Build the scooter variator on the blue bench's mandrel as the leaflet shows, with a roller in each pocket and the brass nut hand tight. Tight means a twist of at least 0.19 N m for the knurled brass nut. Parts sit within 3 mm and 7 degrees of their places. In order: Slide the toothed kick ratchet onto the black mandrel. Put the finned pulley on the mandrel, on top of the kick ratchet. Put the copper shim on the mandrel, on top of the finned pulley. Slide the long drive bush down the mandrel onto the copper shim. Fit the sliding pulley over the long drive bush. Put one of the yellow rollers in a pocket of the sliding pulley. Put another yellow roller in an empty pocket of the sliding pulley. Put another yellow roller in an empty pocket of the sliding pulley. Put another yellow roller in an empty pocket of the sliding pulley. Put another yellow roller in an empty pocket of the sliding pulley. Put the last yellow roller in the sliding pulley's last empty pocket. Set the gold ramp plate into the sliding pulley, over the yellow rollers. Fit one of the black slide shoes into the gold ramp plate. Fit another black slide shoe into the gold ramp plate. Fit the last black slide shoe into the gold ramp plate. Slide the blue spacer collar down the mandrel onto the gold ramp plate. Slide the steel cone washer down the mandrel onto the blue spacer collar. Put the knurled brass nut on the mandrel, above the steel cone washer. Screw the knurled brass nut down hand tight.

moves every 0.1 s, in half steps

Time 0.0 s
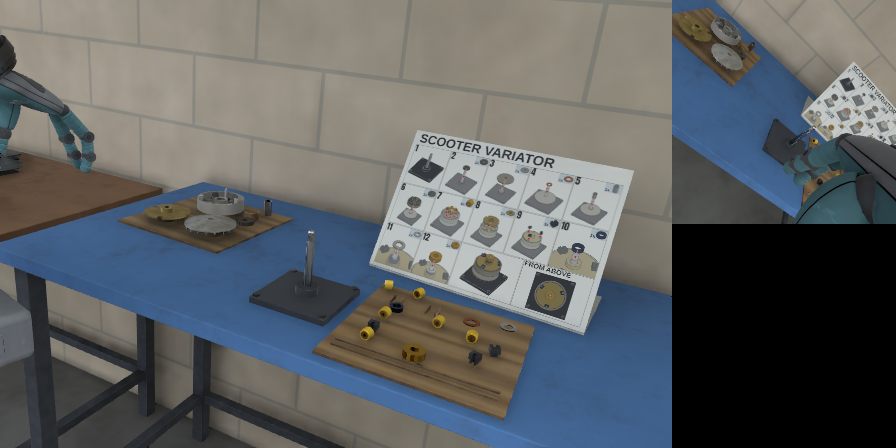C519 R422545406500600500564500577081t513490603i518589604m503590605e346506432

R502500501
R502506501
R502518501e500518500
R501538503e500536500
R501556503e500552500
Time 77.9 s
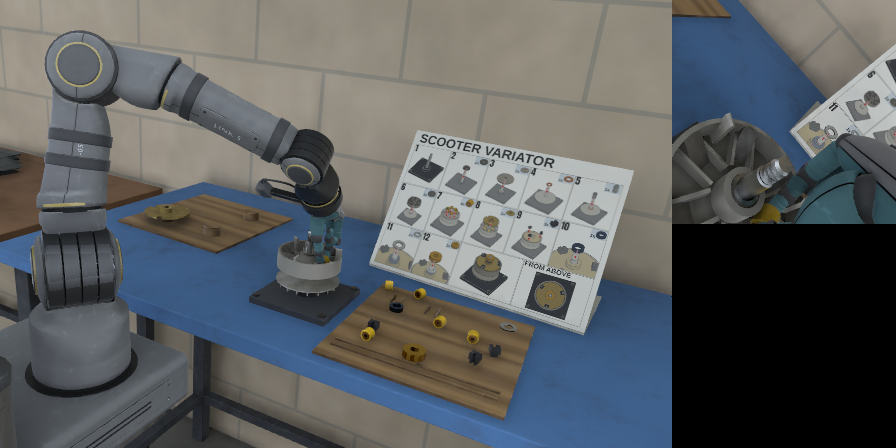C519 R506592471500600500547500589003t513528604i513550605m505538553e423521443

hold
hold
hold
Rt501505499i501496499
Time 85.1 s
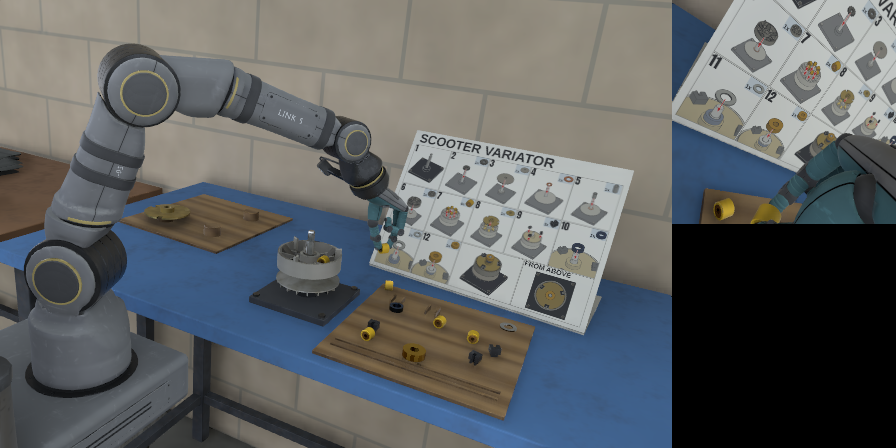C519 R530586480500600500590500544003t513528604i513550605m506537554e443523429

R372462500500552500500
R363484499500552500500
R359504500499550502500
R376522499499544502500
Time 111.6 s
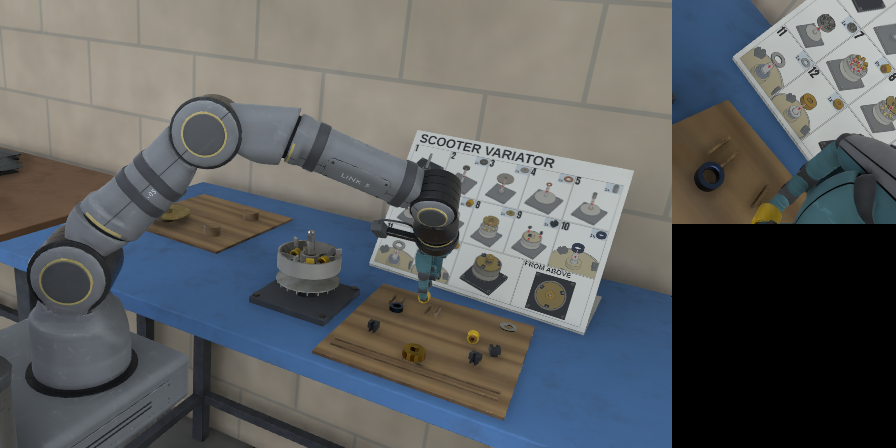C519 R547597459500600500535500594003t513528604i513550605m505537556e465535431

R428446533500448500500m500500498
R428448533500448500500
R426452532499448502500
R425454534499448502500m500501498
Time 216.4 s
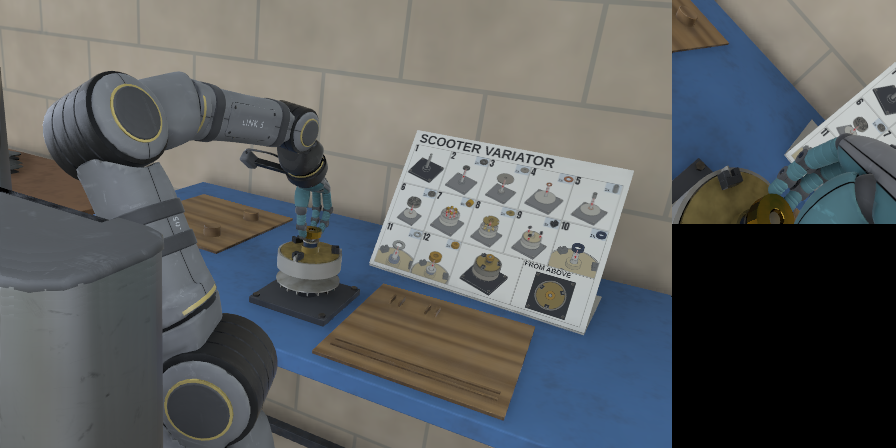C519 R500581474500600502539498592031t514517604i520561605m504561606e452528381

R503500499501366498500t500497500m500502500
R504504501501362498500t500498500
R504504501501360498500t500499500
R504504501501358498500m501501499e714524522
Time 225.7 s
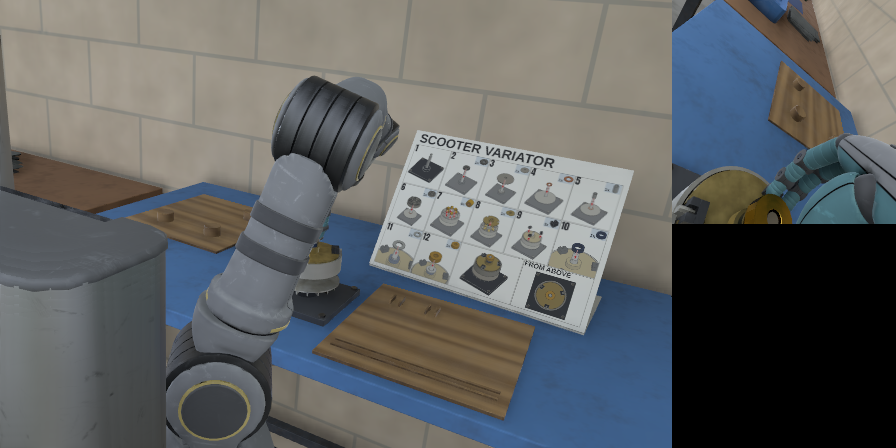C519 R500581474500600502436499576027t511519604i520557605m506558606e503524379

R501500498499648502500
R501500498499648502500
R503498499501648503500
R502498501502648501500t506514497m499490497
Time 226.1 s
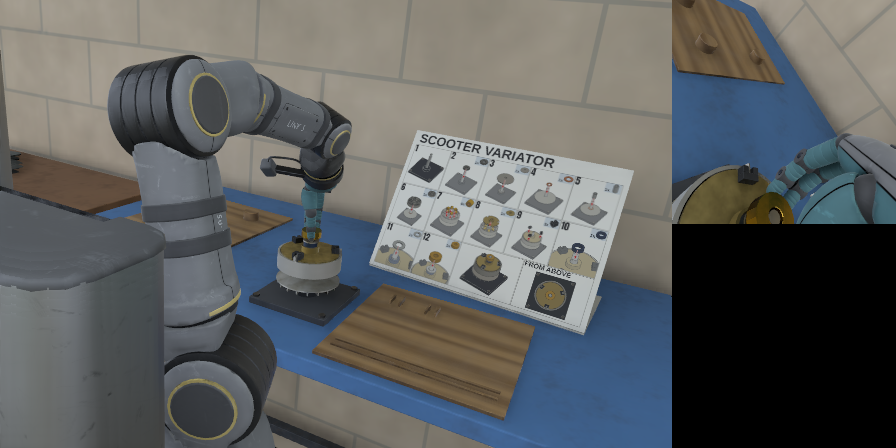C519 R500581474499600501516499599027t511520604i521559605m506560606e467521378

R500498500502640501500e298610562
R500500500502606501500
Ri498491498
hold
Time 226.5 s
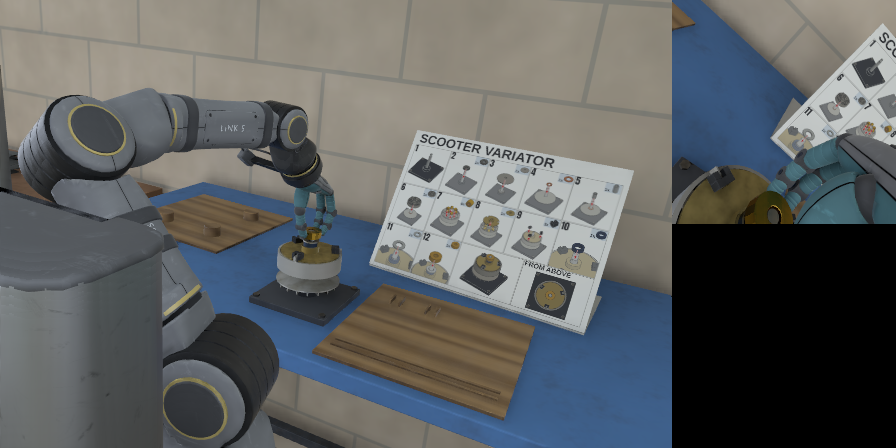C519 R500581474500600502564499577027t514520604i520559605m505559606e443535385

hold
hold
Rt501514496i499492498
Rt501511498i499494499m500493498
R500498500500488500500t500504499i500498499m500498499
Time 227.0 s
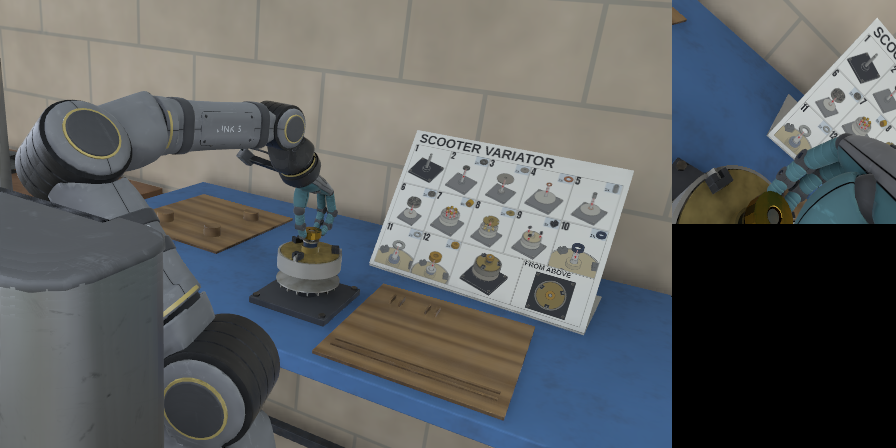C519 R500581474500600502566498575027t514520604i520559605m505559606e441536386

R500498500500472500500t500499500i500501500m500501500
R500498500498434499500t500499500i500501500m500501500
R500496500499396497500t500498500i500502500m500502500e638412447
R500498500499366497500t500498500i500502500m500502500
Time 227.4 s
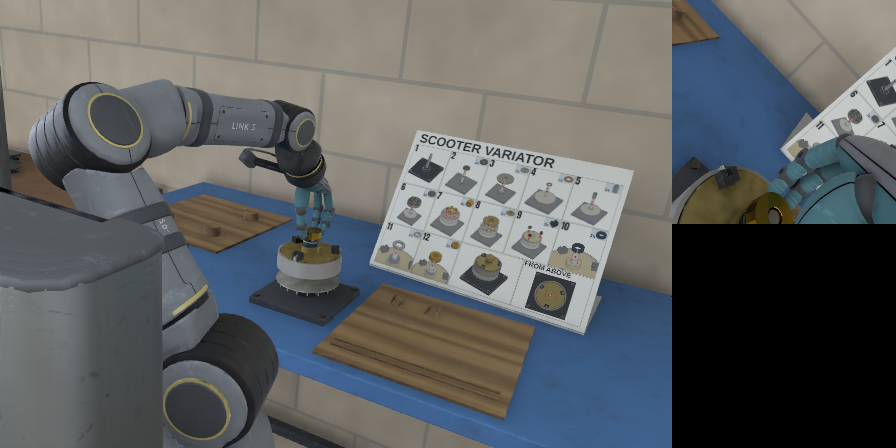C519 R500581474500600501545499589031t514518604i520561605m504561606e450529382

R503500499501352498500t500497500i500502500
R502502501503348499500m500501500
R502500501503348499500i500499500
R504500501503348499500i500499500m500501500
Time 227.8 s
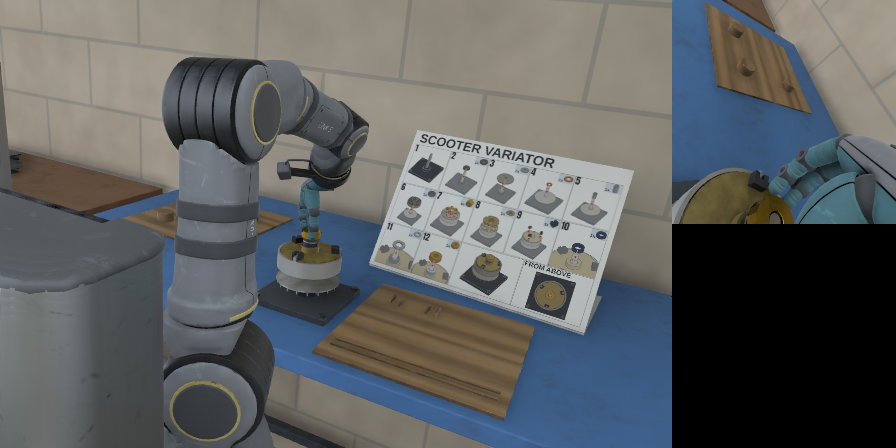C519 R499581473500600501470499595035t514515604i520562605m504563606e484520377

R506502502501346498500i499500500m501501499
R508504503501346498500t499500500i500501500
R508508503499346497500
R506506502499346497500
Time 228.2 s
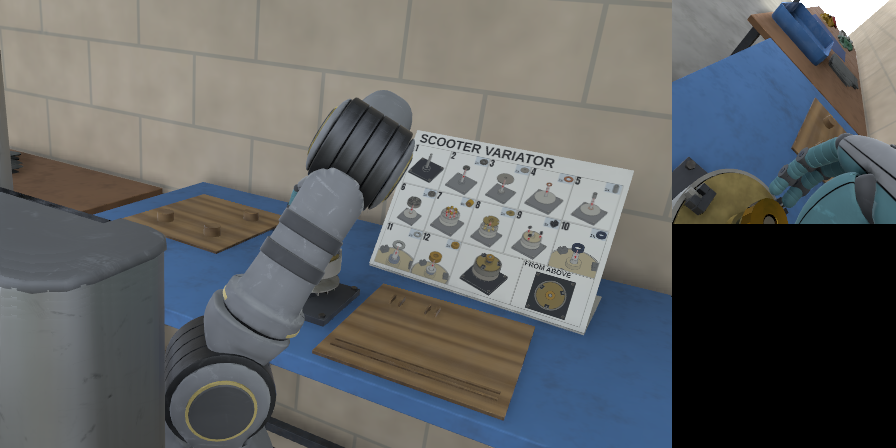C519 R500580474501600502410499545036t513515604i520563605m505564605e514531386

R504506499499350497500
R503506499496374499500
R503506499494406500500
R501502498494444500500
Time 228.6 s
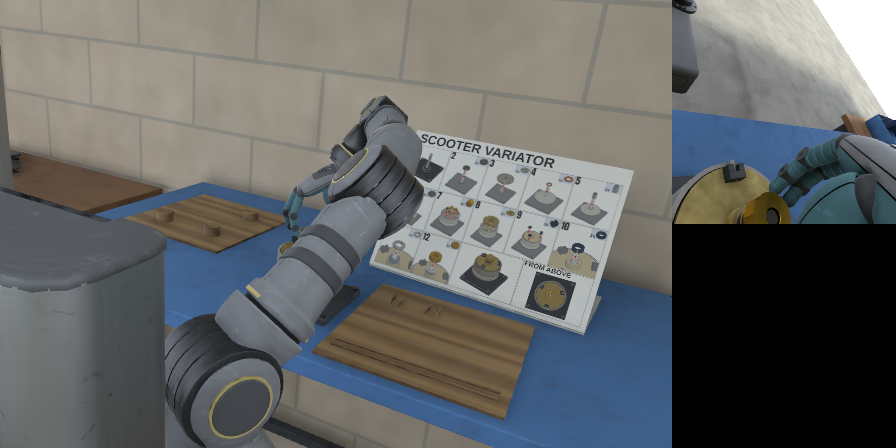C519 R500581474500600502403500476036t513515604i520563605m505564605e518545405

R501500498
hold
hold
hold
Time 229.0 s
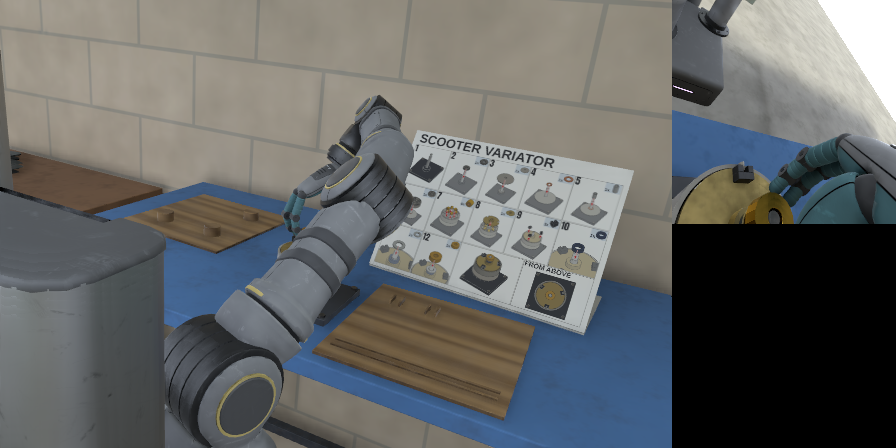C519 R500582474500600500407500464036t513515604i520563605m505564605e516547409

hold
Rt500505500i500496500m500495500
hold
Rt500505500i500496500
Rt500499500i500496500m500495500
Ri500496500m500501500
Rt500506499i499499500m500498499
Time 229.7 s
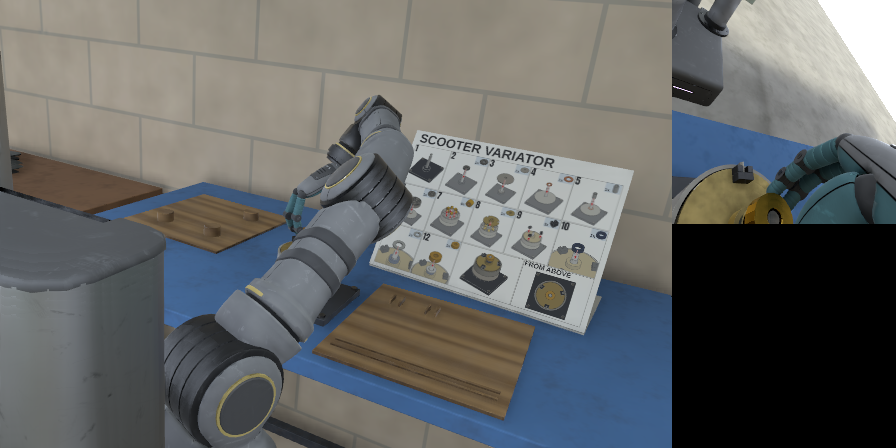C519 R500582474500600500406500465030t513516605i520559605m505559605e516547409

Rt501514497i499497499m500496498
Rt501514497
R500498500500518500500i499496499m500495499
R500498500500558500500i499495499m500494499
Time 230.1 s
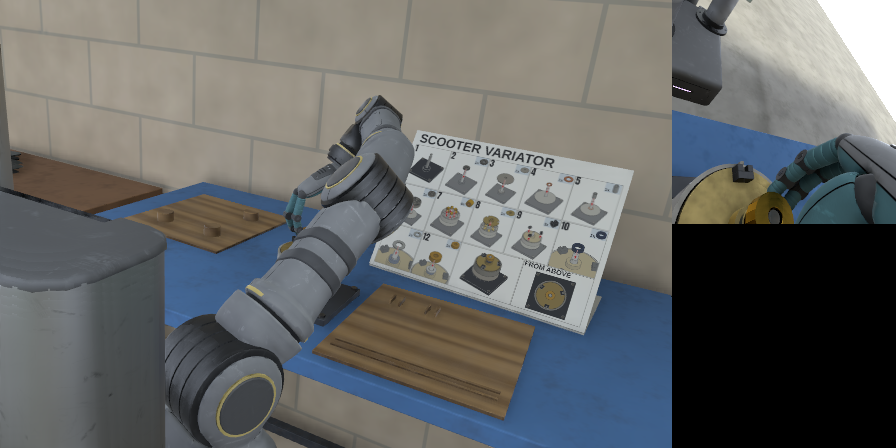C519 R500582474500600500405500468028t513519604i520559605m505559605e516547409

R500498500500598500500t501512498
R501498498500626500500i499494499
R501498498500640500500t501513497
R501498498500644500500t501515497m500494498
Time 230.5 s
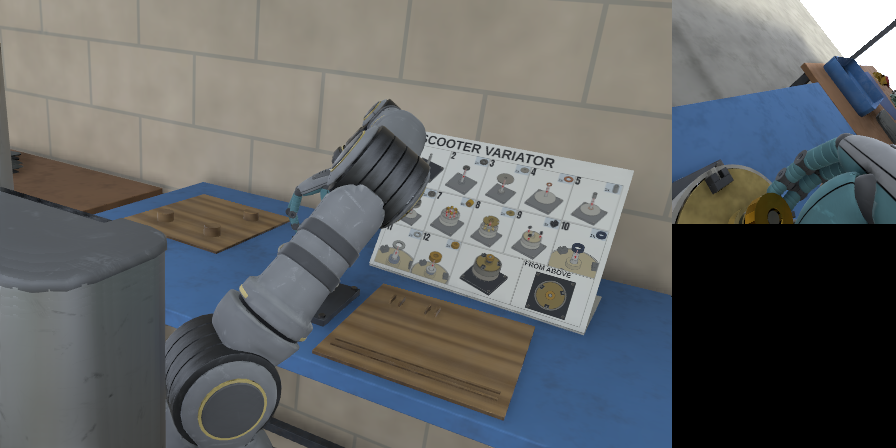C519 R500581474501600500404501528027t512519605i520558605m505559605e517537394

R501498498502646501500t502517496i499493498m500493497
R500498500502646501500
R500500500502648501500
R502500501500648500500
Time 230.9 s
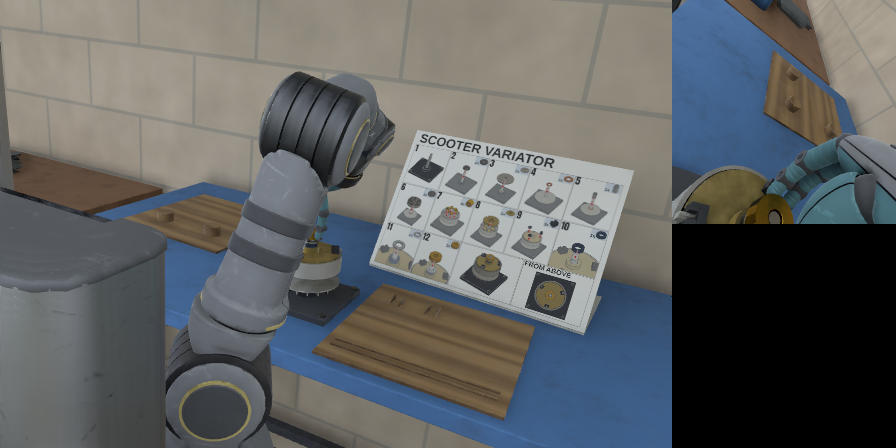C519 R500581474500600500450500586027t511519604i520558605m506559605e500523379

R503500499500648500500
R503498499500646500500e275510503
R503498499502646501500
R502498501503646499500
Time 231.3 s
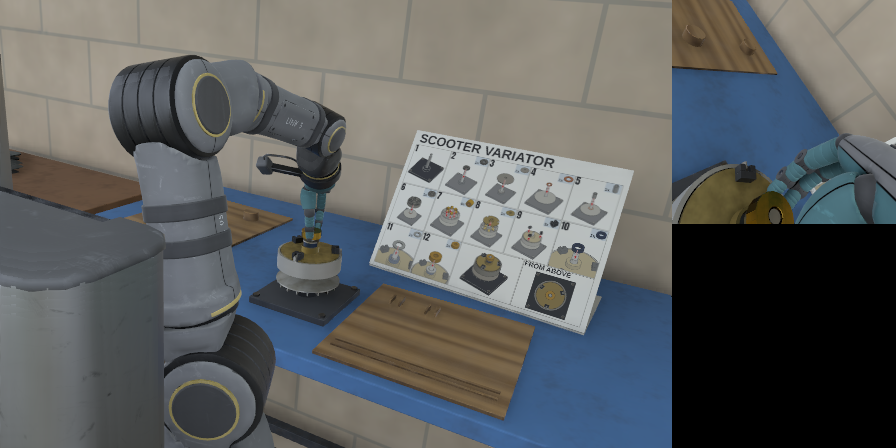C519 R500582474499600499523501597027t512520604i520559605m506560605e468521377

R500500500501628498500t503515496i499491498m499490497
R500500500501588498500
hold
hold
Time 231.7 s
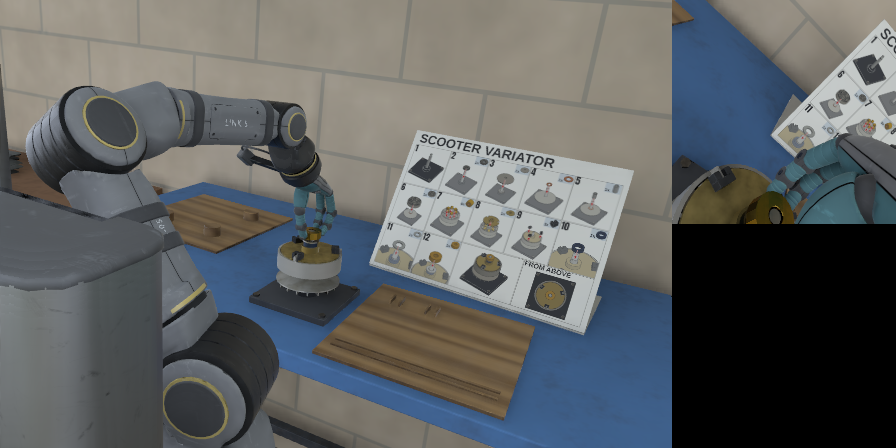C519 R500582474500600500564500577026t512520604i520559605m505559605e445532384

hold
hold
hold
R501498498500488500500t501508498i499495499m500495499
R501498498500472500500t500501500i500499500m500499500
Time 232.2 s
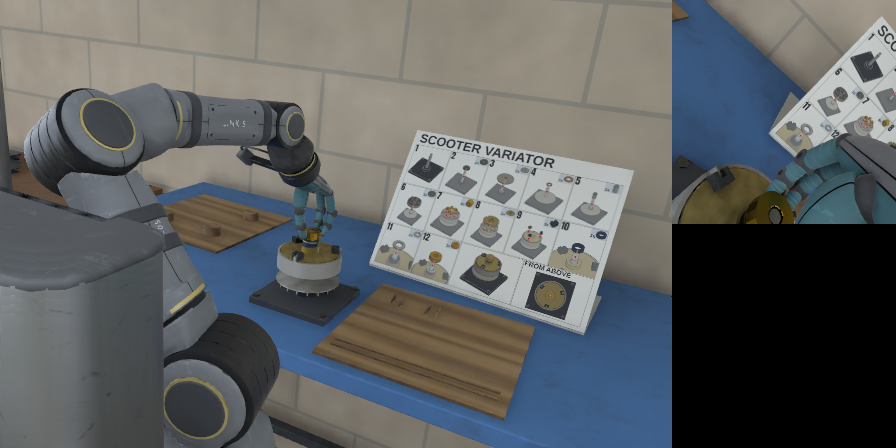C519 R500582474500600500565500576027t513520604i520559605m505559605e445533385

R501498498500438500500t500499500i500501500m500501500e575448464
R503498499500406500500t500498500i500501500m500501500
R502498501500380500500t500498500i500502500m500502500
R502500501500366500500t500497500i500502500m500502500
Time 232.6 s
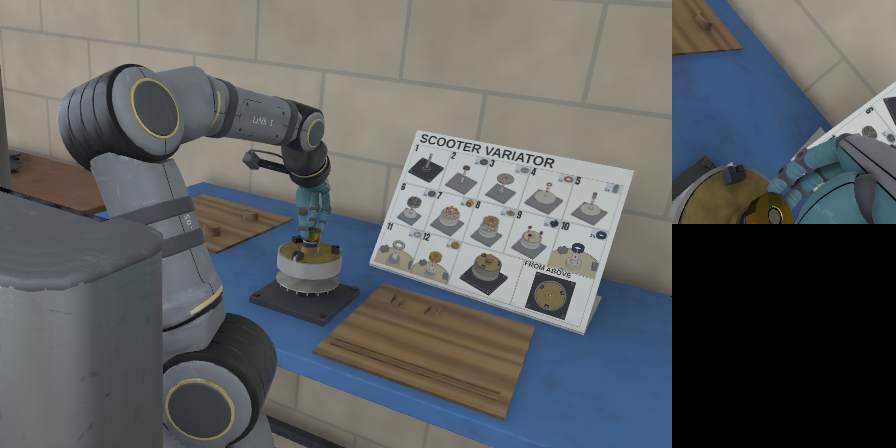C519 R500581474500600500539500592031t513518605i521561605m505562606e459524379

R502504501500362500500i500502500m500502499
R504504501500360500500i500501500e716498504
R504504501499360502500m500500499
R504500501501358503500m501499500
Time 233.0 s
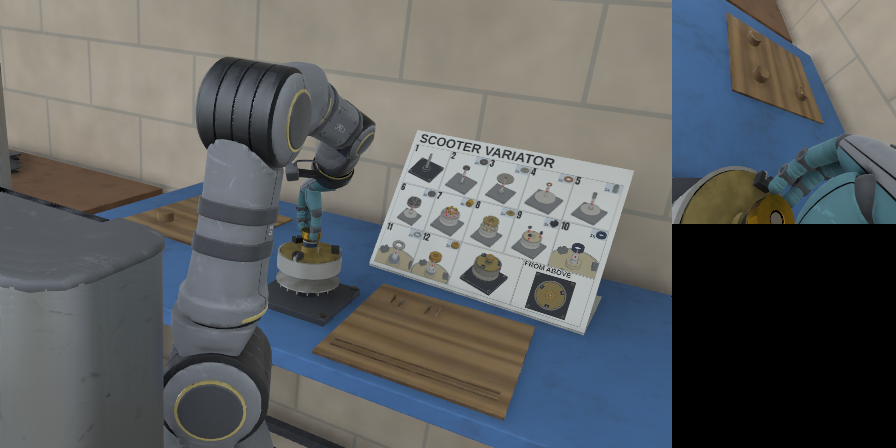C519 R500581474501600499470501595035t513516605i521563605m505564605e491520377

R506500500501360503500
R504502499501360503500
R506504500500362500500
R504504501500362500500
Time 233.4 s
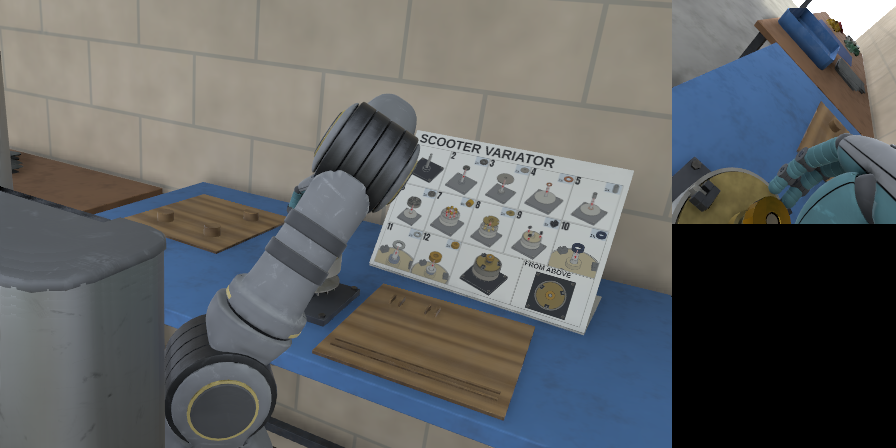C519 R500581473500600500409500542035t513515605i521563605m506563605e515532388

R504504501500360500500
R502504501498368499500
R500504500498402499500
R500502500498442499500
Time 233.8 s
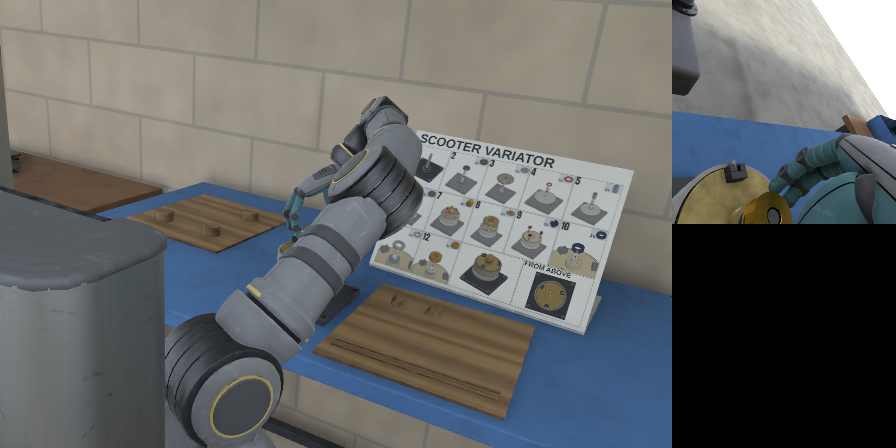C519 R500581474500600501402500481035t513515605i521563605m506563605e518545406

R499498497498474499500i499500500
hold
R501498498
hold
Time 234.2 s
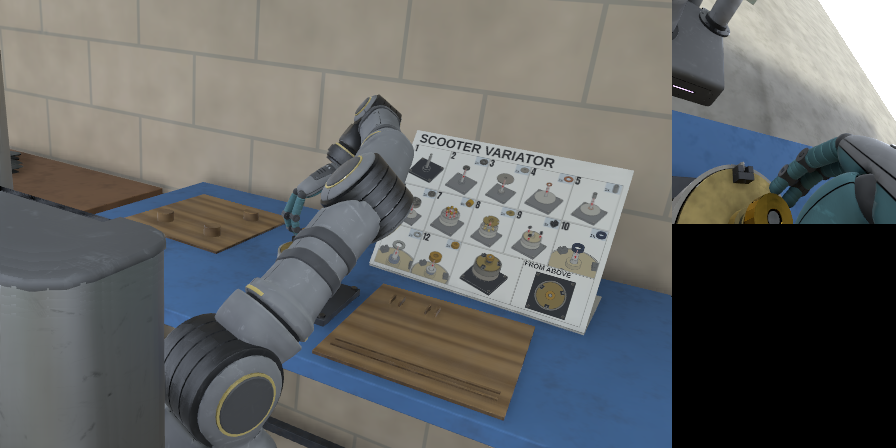C519 R500582474500600500407500464035t513515605i520563605m506563605e516547409

Rt500503500i500497500m500498500
Rt500505500i500495500m500496500
Rt500505500i500495500m500496500
Rt499500500i500495500m500496500
Rt500504499i500498499m500499500
Rt500510498i500496499m500497499
Rt501517496i499494498m500495498
Rt501518495i499492498m499493497
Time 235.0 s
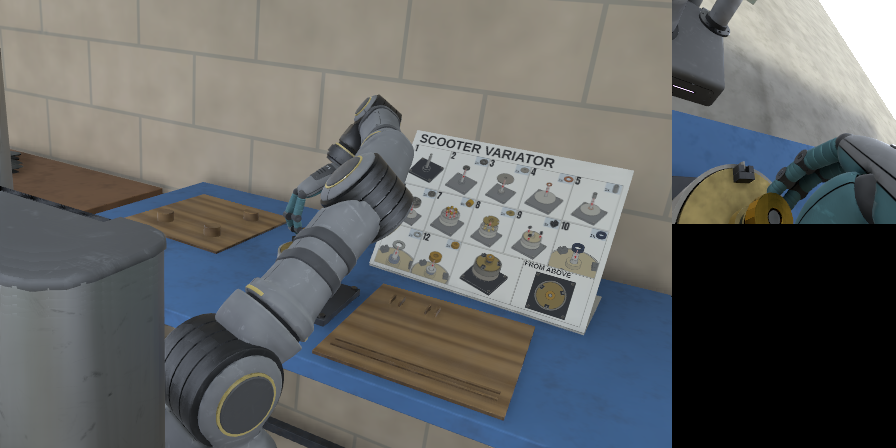C519 R500582474500600500407500464028t513518605i520559605m506559605e516547409

R500498500500506500500
R500498500500542500500i499492498m500493498
R500498500500584500500
R500496500502618501500
